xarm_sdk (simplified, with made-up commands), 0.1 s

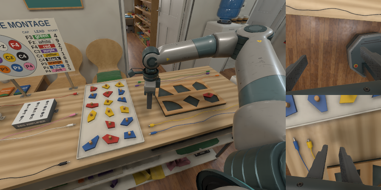R 514 -293 91, 0 -1 -100, 84 -55 0, 28. L 390 410 228, 0 0 -100, 0 -100 0, 128. Base. Head -29 41. Camera 128 -40 556, 66 -37 -66, -48 -88 0
right.set_servo_cartesian([513.8, -293.5, 90.6, 179.7, 0.4, 56.9])
right.set_gripper_position(184)
left.set_servo_cartesian([390.4, 410.1, 228.0, -180.0, 0.1, 0.1])
left.set_gripper_position(850)
base.move(0.0, 0.0, 0.0)
head.move(-28.9, 40.9)

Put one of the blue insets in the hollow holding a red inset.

right.set_servo_cartesian([521.8, -223.4, 87.3, 179.8, 0.0, 45.1])
left.set_servo_cartesian([390.4, 410.3, 228.0, -180.0, 0.0, 0.1])
base.move(0.0, -0.2, 0.0)
